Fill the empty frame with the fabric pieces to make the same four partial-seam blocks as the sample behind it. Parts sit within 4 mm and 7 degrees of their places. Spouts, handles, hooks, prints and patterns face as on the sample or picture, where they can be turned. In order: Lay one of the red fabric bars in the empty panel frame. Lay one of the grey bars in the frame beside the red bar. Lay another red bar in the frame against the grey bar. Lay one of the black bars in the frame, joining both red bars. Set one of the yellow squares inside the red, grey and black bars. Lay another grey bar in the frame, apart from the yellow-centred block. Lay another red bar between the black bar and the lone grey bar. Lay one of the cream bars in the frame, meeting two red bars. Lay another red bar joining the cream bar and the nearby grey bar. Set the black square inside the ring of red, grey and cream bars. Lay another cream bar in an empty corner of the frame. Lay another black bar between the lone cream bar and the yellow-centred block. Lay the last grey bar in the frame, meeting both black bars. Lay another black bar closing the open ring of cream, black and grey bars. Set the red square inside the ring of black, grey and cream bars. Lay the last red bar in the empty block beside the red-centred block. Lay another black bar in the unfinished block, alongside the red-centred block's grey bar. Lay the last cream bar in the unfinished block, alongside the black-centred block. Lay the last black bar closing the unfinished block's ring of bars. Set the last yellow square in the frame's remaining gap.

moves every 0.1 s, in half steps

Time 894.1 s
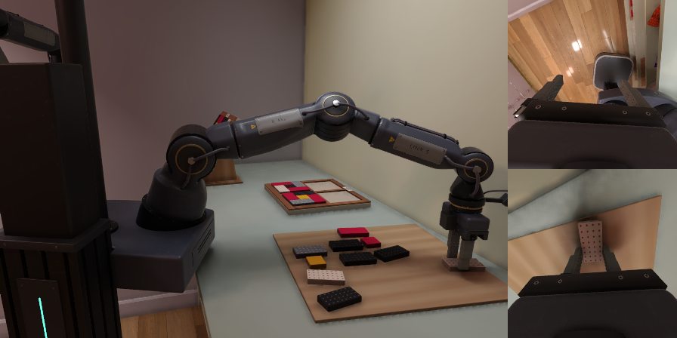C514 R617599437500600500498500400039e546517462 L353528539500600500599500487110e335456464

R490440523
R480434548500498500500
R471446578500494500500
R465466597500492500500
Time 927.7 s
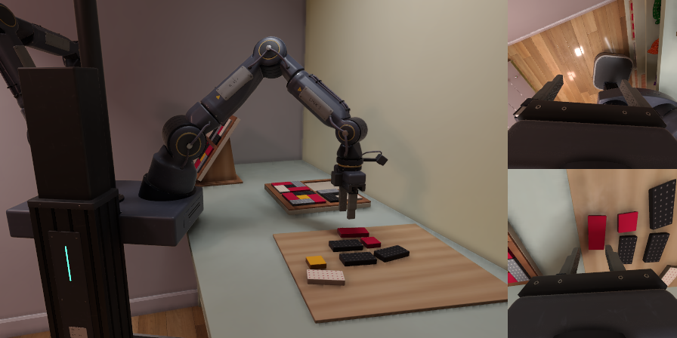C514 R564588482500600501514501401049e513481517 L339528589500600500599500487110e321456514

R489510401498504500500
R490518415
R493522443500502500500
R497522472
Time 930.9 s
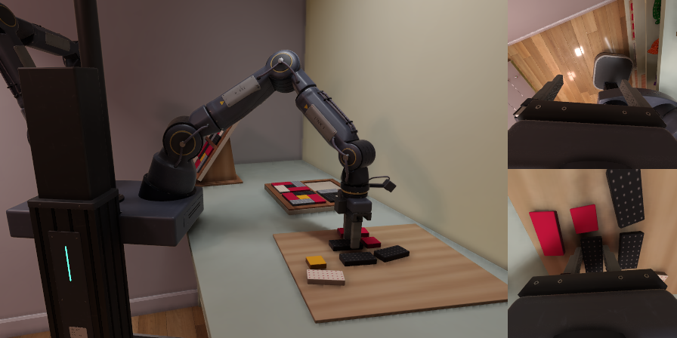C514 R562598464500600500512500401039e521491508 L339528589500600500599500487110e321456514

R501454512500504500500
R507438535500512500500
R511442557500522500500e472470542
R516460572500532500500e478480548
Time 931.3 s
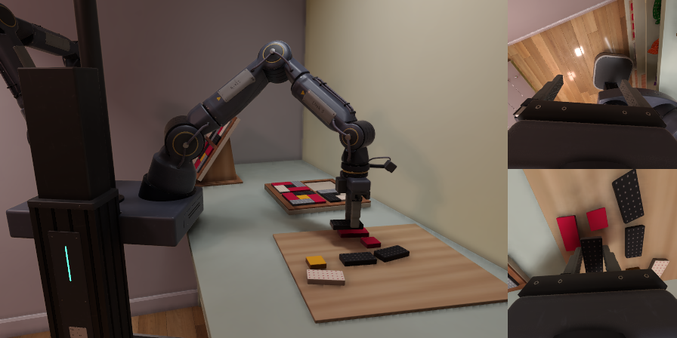C514 R564588470500600500503500400039e516484513 L339528589500600500599500487110e321456514

R517480578500536500500e486492547
R519490582500538500500
R517498580502538500500
R517498582502538500500
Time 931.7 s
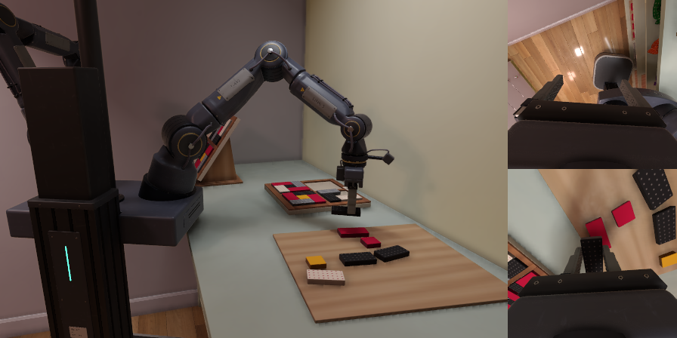C514 R568586490500600500472500404039e513483523 L339528589500600500599500487110e321456514

R519498582500538500500
R517498582500538500500
R517498580500538500500
R519498582502538498500
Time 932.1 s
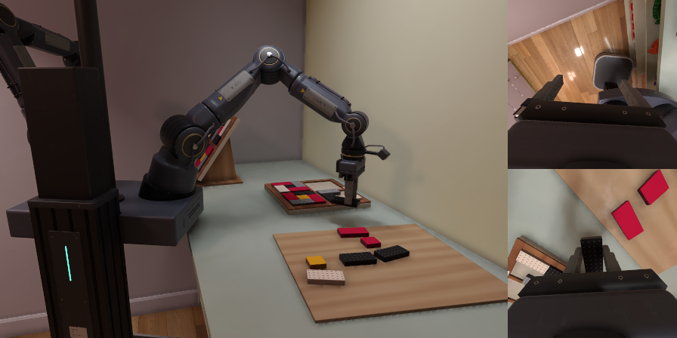C514 R573585508500600500446500416039e511485532 L339528589500600500599500487110e321456514

R519500582502538498500e491522549
R517500582500538500500e491526549
R517498582500538500500e492526545
R517496580500538500500
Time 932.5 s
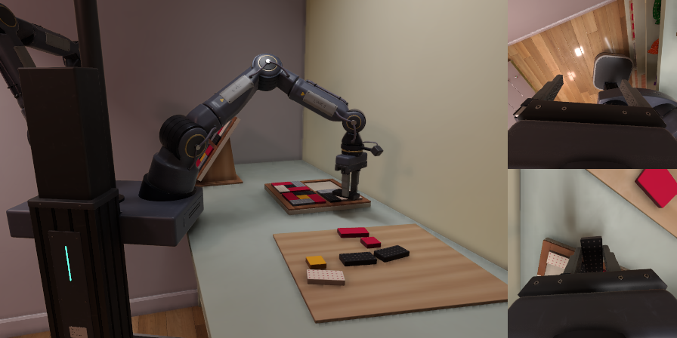C514 R577585526500600500425500434039e510490543 L339528589500600500599500487110e321457514

R519498582502538500500
R519500580502538500500
R517500582500538500500
R517500580500538500500
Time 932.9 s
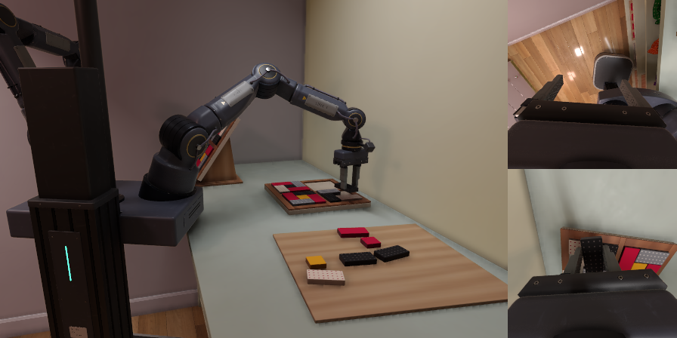C514 R580586541500600500411500455039e509497550 L339528589500600500599500487110e321457514

R517506578500536498500
R519516580502530498500
R514522566502520500500
R509522539
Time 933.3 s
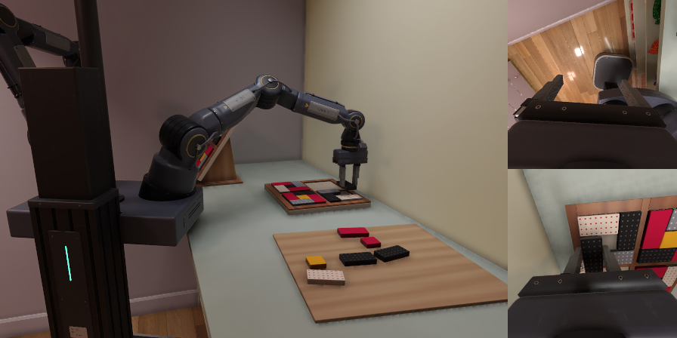C514 R584589559500600500403500475039e510506555 L339529589500600500599500487110e321457514

R503516514
R500508504
hold
hold
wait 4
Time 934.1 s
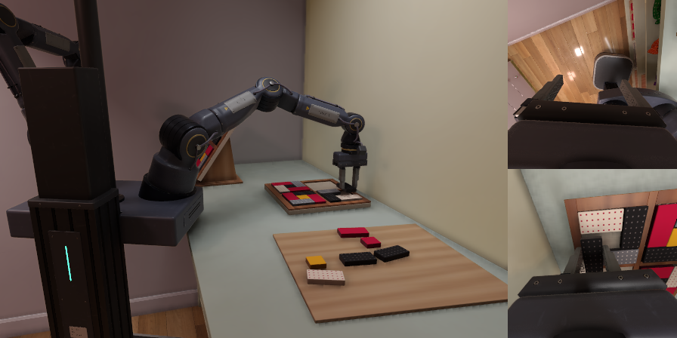C514 R585591560500600500403500475039e511508555 L339528589500600500599500487110e321457514

hold
R498500496
R498504496
R498506498
R498508498
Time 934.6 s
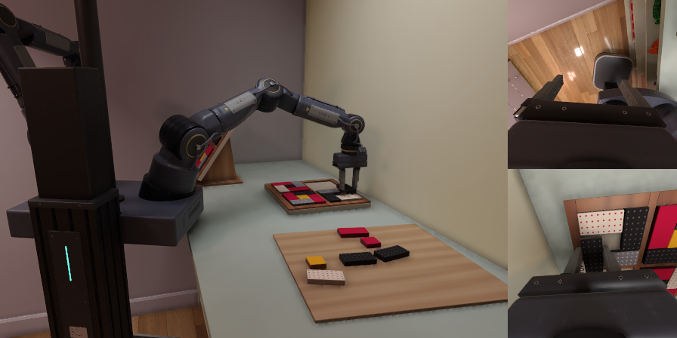C514 R585593560500600500403500475039e511508555 L339528589500600500599500487110e321457514

R498508498
R498508498
R500508500
R500508500
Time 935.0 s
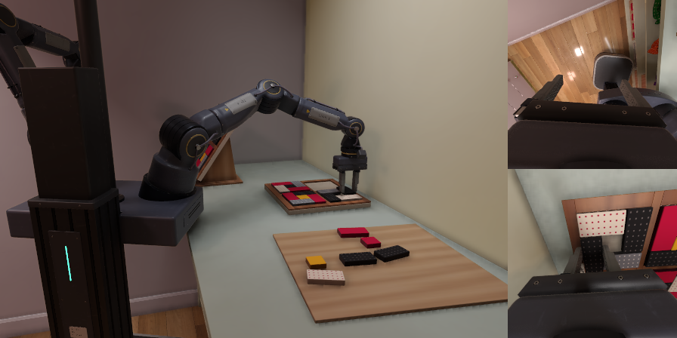C514 R585595560500600500403500475039e511510555 L339528589500600500599500487110e321457514

R498506498
R498506498
R498506498
hold
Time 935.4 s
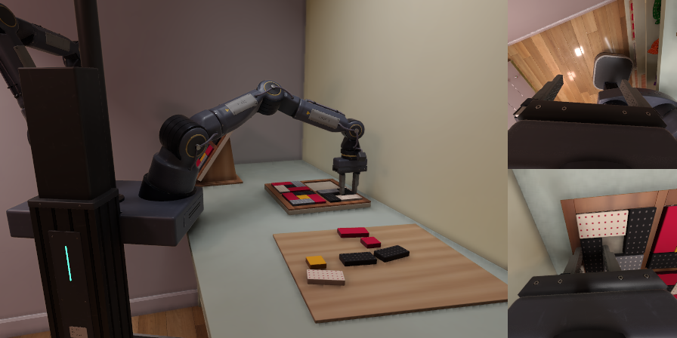C514 R585597560500600500403500475039e512511556 L339528589500600500599500487110e321457514

hold
R498500498500502500510
R498500498500502500505
hold
hold
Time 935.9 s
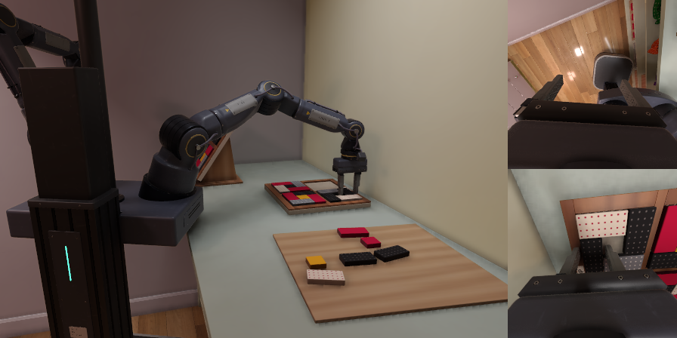C514 R585597560500600500403500476049e512511556 L339528589500600500599500487110e321457514

hold
hold
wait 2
R498480496e493496505
R497462490500496500505e492482501
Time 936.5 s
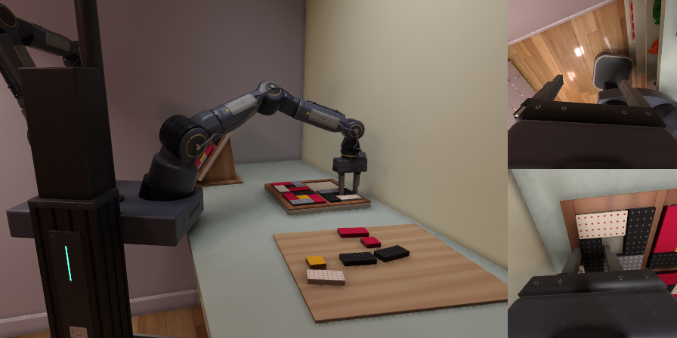C514 R585596559500600500403500476044e511510556 L339528589500600500599500487110e321456514

R493456463500486500500
R494460437500476498500
R493472423500468498500
R491484423500462500500
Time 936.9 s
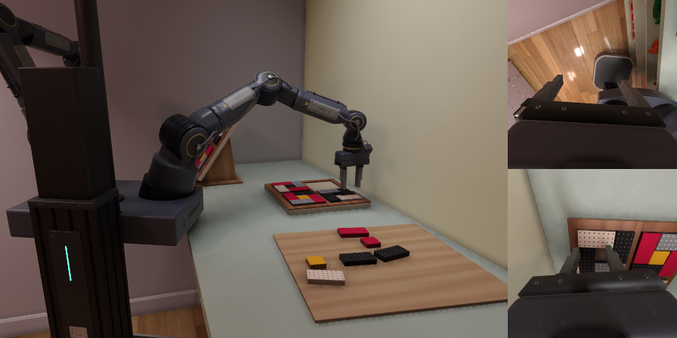C514 R584588548501600501408501461049e510502552 L339528589500600500599500487110e321456514

R491492423498460500500
R491496425500462500500
R491498421500462500500
R491498423500462500500e511486471
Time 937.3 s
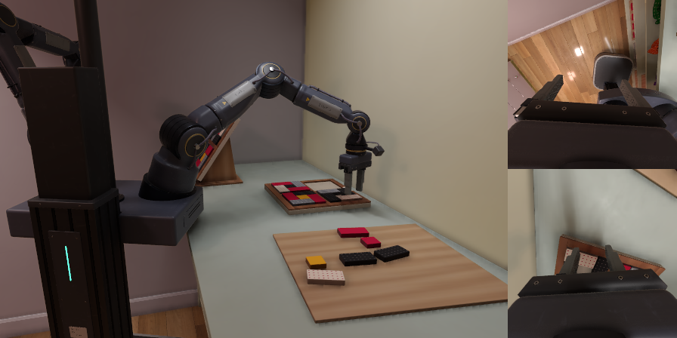C514 R582587532500600501423501436049e512496545 L339528589500600500599500487110e321456514

R491498423498460500500
R491498423498460500500
R493496425500462500500
R493498425500462500500
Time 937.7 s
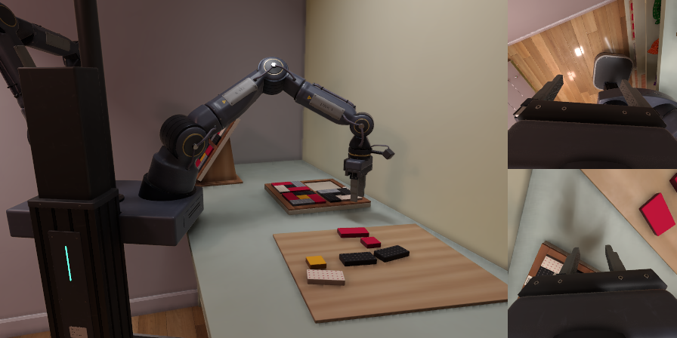C514 R581587518500600500442500419049e514493538 L339528589500600500599500487110e321456514

R491498421500460500500
R491498423500460500500
R491498425500462500500
R491498423500462500500
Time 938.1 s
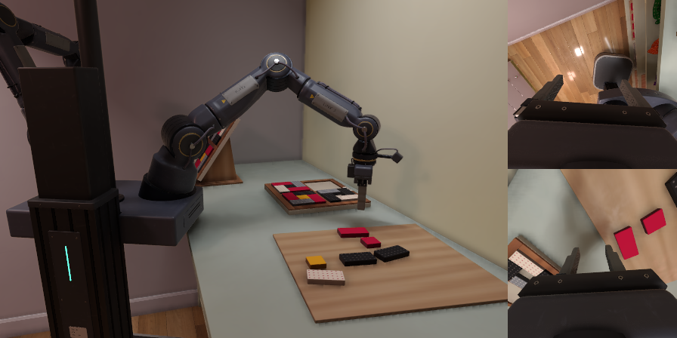C514 R579587499500600500471500404049e517490528 L339528589500600500599500487110e321456514

R491498425500462500500
R491498423500460500500
R493500423500460500500
R493502423500462500500e513510463
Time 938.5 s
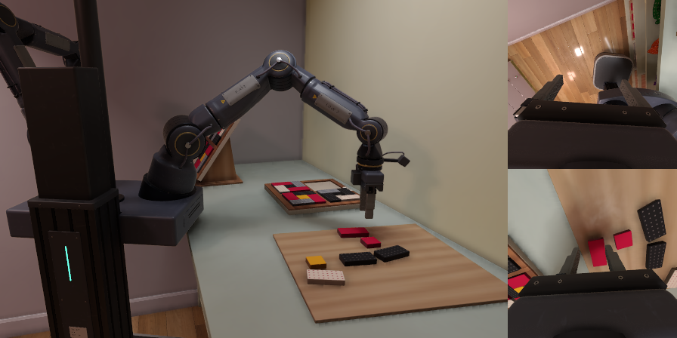C514 R578588483500600501500501400049e520490518 L339528589500600500599500487110e321456514

R491508421498466500500
R491516425500472500500
R493520445500484498500
R495520467
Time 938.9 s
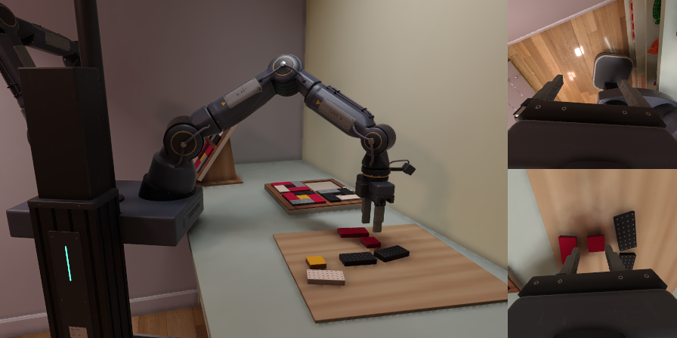C514 R576590469500600500519500402049e523493510 L339528589500600500599500487110e321456514

R497512488
R498504496500500500500
hold
hold
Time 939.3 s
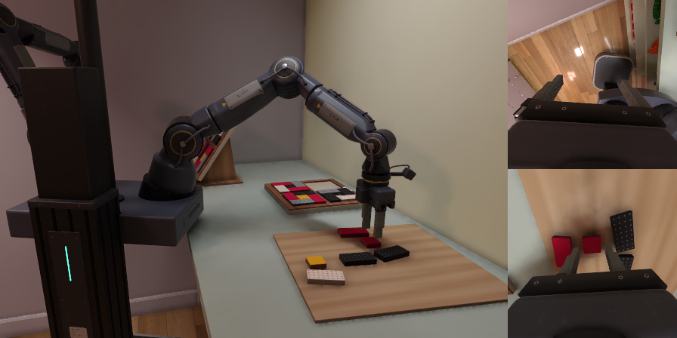C514 R576593467500600500520500402049e524495509 L339528589500600500599500487110e321456514

hold
hold
hold
R498498502
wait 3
R498508500
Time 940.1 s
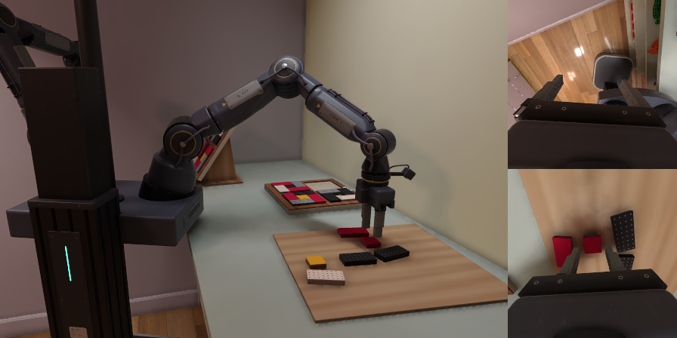C514 R576593467500600500520500402049e524494509 L339528589500600500599500487110e321456514

R498520500500502500500
R498524500
R498520498
R498514498
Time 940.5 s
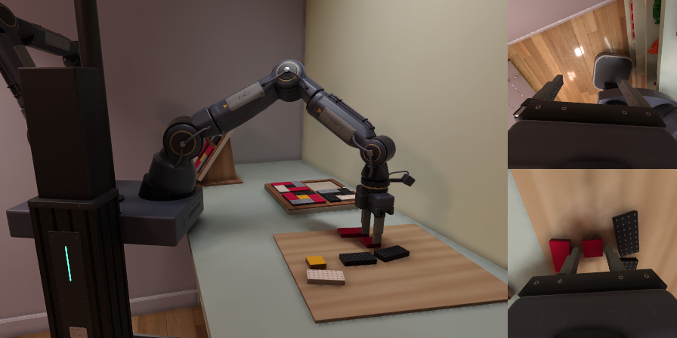C514 R576597467500600500519500402049e525497509 L339528589500600500599500487110e321456514

R498508500500500500485
hold
R498500498
R498500498
